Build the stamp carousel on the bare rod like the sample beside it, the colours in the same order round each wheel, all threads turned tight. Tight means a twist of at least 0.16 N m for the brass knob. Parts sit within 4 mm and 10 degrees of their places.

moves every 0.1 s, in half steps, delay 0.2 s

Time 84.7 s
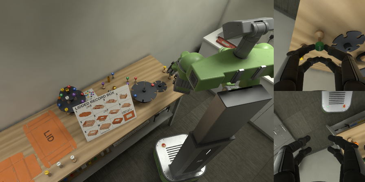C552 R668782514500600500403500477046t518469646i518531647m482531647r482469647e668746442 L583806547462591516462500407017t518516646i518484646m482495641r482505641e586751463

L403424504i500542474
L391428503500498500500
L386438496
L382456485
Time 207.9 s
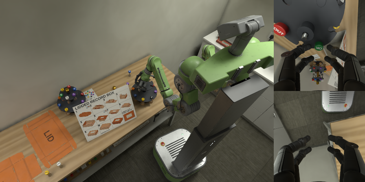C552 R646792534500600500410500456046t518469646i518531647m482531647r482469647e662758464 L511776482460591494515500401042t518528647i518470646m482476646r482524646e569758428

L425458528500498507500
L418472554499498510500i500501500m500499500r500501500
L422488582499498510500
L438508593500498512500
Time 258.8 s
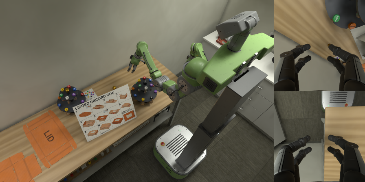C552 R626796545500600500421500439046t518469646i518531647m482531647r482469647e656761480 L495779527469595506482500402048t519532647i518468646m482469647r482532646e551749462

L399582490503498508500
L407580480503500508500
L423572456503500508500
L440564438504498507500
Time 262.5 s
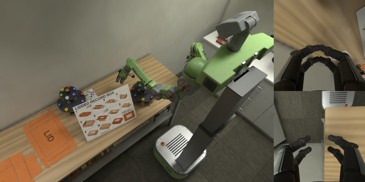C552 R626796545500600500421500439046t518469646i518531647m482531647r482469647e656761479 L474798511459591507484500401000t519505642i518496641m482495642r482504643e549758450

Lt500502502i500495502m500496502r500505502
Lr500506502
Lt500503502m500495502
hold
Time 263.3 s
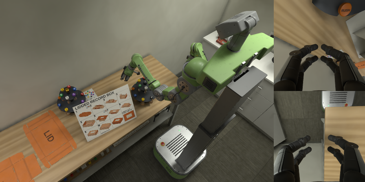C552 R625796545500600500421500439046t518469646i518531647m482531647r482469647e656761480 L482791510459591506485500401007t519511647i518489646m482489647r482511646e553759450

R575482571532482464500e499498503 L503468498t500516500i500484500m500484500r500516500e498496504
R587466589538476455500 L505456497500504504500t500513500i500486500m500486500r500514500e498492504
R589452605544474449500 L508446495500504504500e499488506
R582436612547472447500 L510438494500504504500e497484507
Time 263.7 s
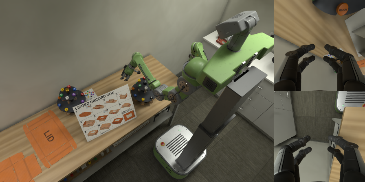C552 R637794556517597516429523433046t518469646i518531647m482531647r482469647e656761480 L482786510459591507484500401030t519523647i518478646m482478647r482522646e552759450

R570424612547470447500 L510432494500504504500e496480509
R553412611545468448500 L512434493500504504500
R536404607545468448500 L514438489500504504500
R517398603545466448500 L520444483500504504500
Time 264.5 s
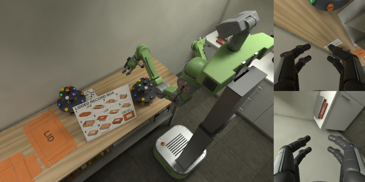C552 R660760603548539578502589455046t518469646i518531647m482531647r482469647e654765486 L488762506453588511477500403046t519531647i518469646m482469647r482531646e554753450

R433410570537458451500 L550478455499506503500
R418420561537456451500 L550480452502504503500
R405432552536454452500e498504515 L550480452502504503500e538498455
R395444543532452454500 L550482452500504504500
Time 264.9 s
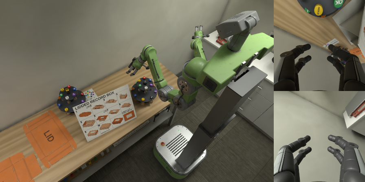C552 R649739620531500595543589486046t518469646i518531647m482531647r482469647e652766492 L497756498451586513473500404046t519531647i518469646m482469647r482531646e560754443

R389456537530450453500 L551482454500504504500
R385474527525450454500 L546484457499504503500
R387486519525452454500 L539484461499504503500
R385502509523450455500 L534488467
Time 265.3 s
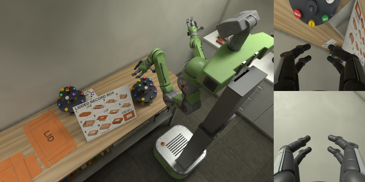C552 R623725632488472595571565528046t518469646i518531647m482531647r482469647e651762501 L509751488448584517470501405046t519531647i518469646m482469647r482531646e570754431

R383518502519446455500e494446551 L528490473501502502500
R387534493515444453500 L519494481
R397546489513444454500 L511496488
R410556481511444453500 L507498493
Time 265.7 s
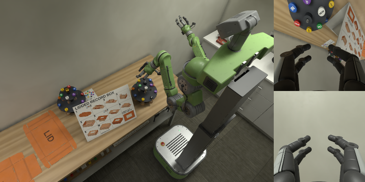C552 R598726633447468579571535562046t518469646i518531647m482531647r482469647e649751510 L515748482447583519468501405046t519531647i518469646m482469647r482531646e574754425

R422562473511442453500e498482539 Le511478479
R440566465509440454500
R457570458507440455500
R477570453505440455500
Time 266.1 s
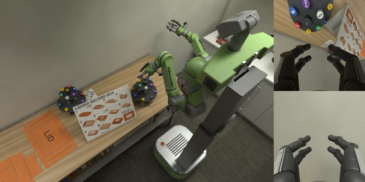C552 R581737629417483553552511585046t518469646i518531647m482531647r482469647e648748520 L516748481447583518468500405046t519531647i518469646m482469647r482531646e575752423

R491570449503440456500
R509558450501444460500
R521546451499452465500
R526530458500462474500
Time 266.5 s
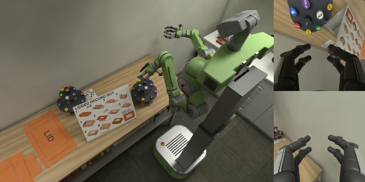C552 R574753619401510514513496599046t518469646i518531647m482531647r482469647e648739534 L517748481447583518468500405046t519531647i518469646m482469647r482531646e576751422

R522520467500472481500
R514508482500484488500
R506502491
hold
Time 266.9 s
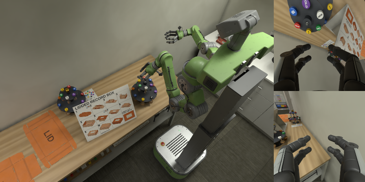C552 R579761610405529486485496599046t518469646i518531647m482531647r482469647e648731543 L517748481447583518468500405046t519531647i518469646m482469647r482531646e576751422

hold
hold
hold
hold
R497496495 L500500496
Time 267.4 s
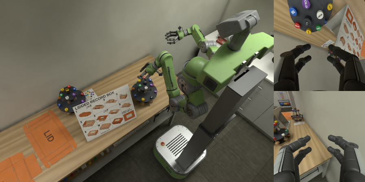C552 R579762610406531484482497598046t518469646i518531647m482531647r482469647e648730544 L517748481447583518468500405046t519531647i518469646m482469647r482531646e576751422

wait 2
R501498497
hold
B499501503
B498503514
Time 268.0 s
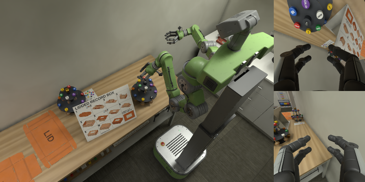C552 R579762609406531484482497598046t518469646i518531647m482531647r482469647e648730544 L516748481447583518468500405046t519531647i518469646m482469647r482531646e576751422

B495506530
B492509546
B489511559
B488513567
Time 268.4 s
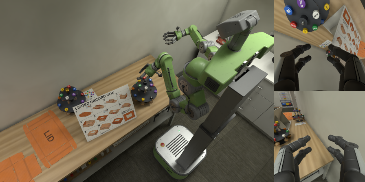C552 R572762606407531480478497597046t518469646i518531647m482531647r482469647e643730543 L515748475446583516472500404046t519531647i518469646m482469647r482531646e576751418

B487514571
B488514569
B488512565
B490510555
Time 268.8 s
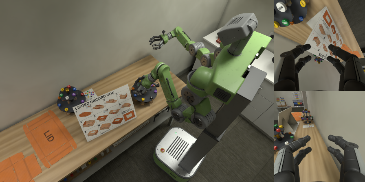C552 R539762584412531463460497592046t518469646i518531647m482531647r482469647e621730536 L507748445444583506490500400046t519531647i518469646m482469647r482531646e578751401

B493508542
B496505525
B498502510
hold
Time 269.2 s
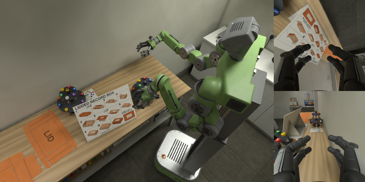C552 R514761561420531449446497584046t518469646i518531647m482531647r482469647e603730527 L506748418444583497507501400046t519531647i518469646m482469647r482531646e583751387

hold
hold
hold
hold
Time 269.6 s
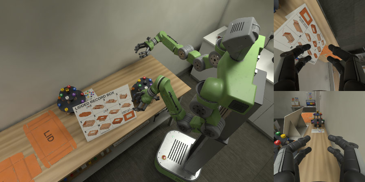C552 R512762559421531448444497583046t518469646i518531647m482531647r482469647e601730526 L506748416444583496508500400046t519531647i518469646m482469647r482531646e584751385

hold
hold
hold
hold
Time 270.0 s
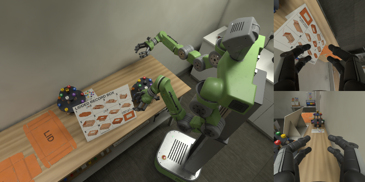C552 R512762558421531448444497583046t518469646i518531647m482531647r482469647e601730526 L506748415444583496508500400046t519531647i518469646m482469647r482531646e584751385

R501502497 L501502497
R502510496e498512501 L502512496e498512501
R502522496e498526501 L502524496e498526501
R502534496e498536501 L501536497e498536501
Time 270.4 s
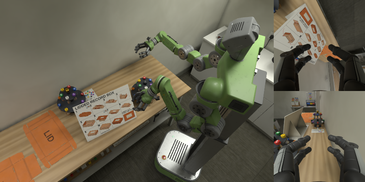C552 R512762559421531448444497583046t518469646i518531647m482531647r482469647e601730526 L506748416444583495508500400046t519531647i518469646m482469647r482531646e584751385

R501542497e497538502 L501544497e498544501
R501552497e498542504 L501554497e500552500
R501552497e497546502 L501554497e500552500
R501544497e498546501 L501546497e498546501
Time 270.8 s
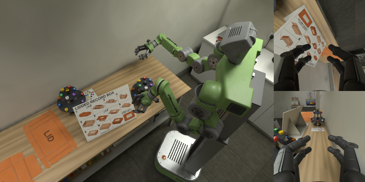C552 R512771558421531448444497583046t518469646i518531647m482531647r482469647e601739526 L506757415444583496508500400046t519531647i518469646m482469647r482531646e584762385

R501542497e498546501 L501544497e498544501
R502542496e498546501 L503544498e498544501
R502542496e498544501 L503544498e498546501
R502540499e498542501 L501542497e497544502
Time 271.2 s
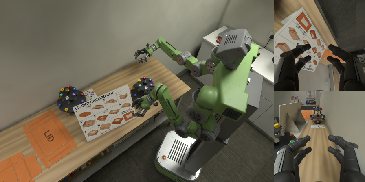C552 R512781558421531448444497583046t518469646i518531647m482531647r482469647e601749526 L506768415444583495508500400046t519531647i518469646m482469647r482531646e584771385

R501542497e498544501 L501542497e497544502
R501544497e498544501 L501546497e498546501
R501542497e498544501 L501544497e498544501
R501540497e498544501 L501542497e498544501
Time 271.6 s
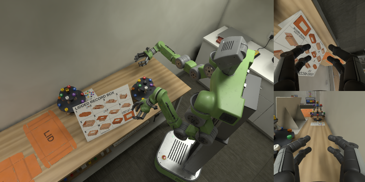C552 R512790558421531448444497583046t518469646i518531647m482531647r482469647e601756526 L506776415444583495508500400046t519531647i518469646m482469647r482531646e584779385

R502542496e498544501 L501544497e498544501
R502542496e498542501 L501544497e498544501
R502540499e498542501 L501540497e498542501
R502534499e498540501 L502536499e497538502
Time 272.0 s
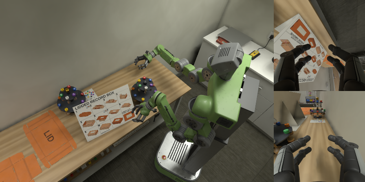C552 R512800558421531448444497583046t518469646i518531647m482531647r482469647e601768526 L506787415444583495508500400046t519531647i518469646m482469647r482531646e584790385

R501528497e500538500 L502530499e497534502
R501516497e500526500 L501518497e497522502
hold
hold
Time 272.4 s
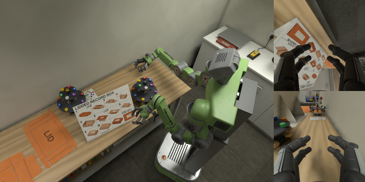C552 R512807558421531448444497583046t518469646i518531647m482531647r482469647e601775526 L506793416444583495508500400046t519531647i518469646m482469647r482531646e584796385

hold
Rt500494501i500506501m500506501r500494501
Rt500473501i500527501m500527501r500473501
Rt500449493i500552493m500552493r500448493
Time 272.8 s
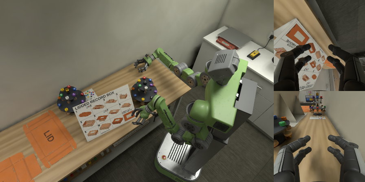C552 R512808558421531448444497583046t518469646i518531647m482531647r482469647e601776526 L506794415444583496508500400046t519531647i518469646m482469647r482531646e584797385

Rt500443482i500556485m500556485r500444485
Rt500460481i500544480m500544480r500456480
hold
Rt500489492
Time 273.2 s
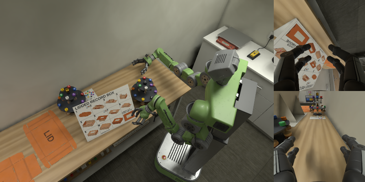C552 R512808558421531448444497583126t518419640i518579643m482579643r482421643e601776526 L506794415444583496508500400046t519531647i518469646m482469647r482531646e584797385

Rt500494494
Ri500503498m500503498r500497498
Rt500502502i500498503m500498503
Rt500511510i500490508m500490508
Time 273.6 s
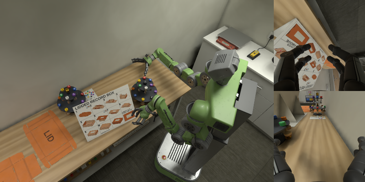C552 R512808558421531448444497583126t518399628i518600630m482600630r482400630e601776526 L506794415444583496508500400046t519531647i518469646m482469647r482531646e584797385

Rt500522516i500484511m500484511
Rt500516511i500484510m500484510
Rt500517509i500483509m500483509
Rt500528511i500482508m500482508
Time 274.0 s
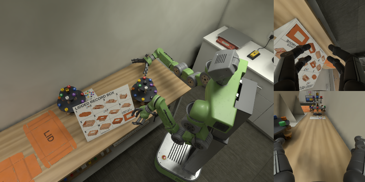C552 R512808558421531448444497583126t518411638i518592637m482592637r482397628e601776526 L506794415444583496508500400046t519531647i518469646m482469647r482531646e584797385

Rt500528510i500482507m500482507
Rt500529507i500482505m500482505
Rt500530503i500481504m500481504
Rt500523501i500483503m500481503
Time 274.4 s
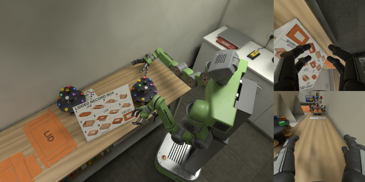C552 R512808558421531448444497583113t518442652i518571647m482571647r482397628e601776526 L506794415444583496508500400046t519531647i518469646m482469647r482531646e584797385

Rt500517499i500486501m500481502
Rt500512498i500490500m500483501
Rt500510497i500493499m500487499
Rt500509497i500493499m500491499
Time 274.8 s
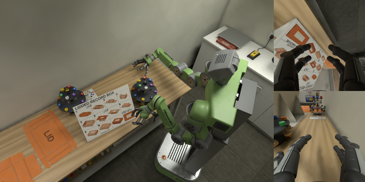C552 R512808558421531448444497583057t518475654i518548651m482545652r482397628e601776526 L506794415444583496508500400046t519531647i518469646m482469647r482531646e584797385

R498504489t500509496i500494498m500493498
R493512481499498503500t500509495i500494498m500494498
R486522466498496504500i500494498m500495498
R478528454497496507500i500494498m500495497
